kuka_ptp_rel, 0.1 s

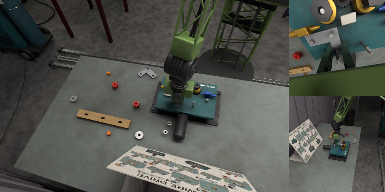R joints -2 55 101 0 24 161, 878 27 909, 0 0 -100, -36 93 0, 25. Torso joints 816. Base. Camera 1264 229 1648, -38 -39 -84, -60 79 -10

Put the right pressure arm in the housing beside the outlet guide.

GRIP(13.3)
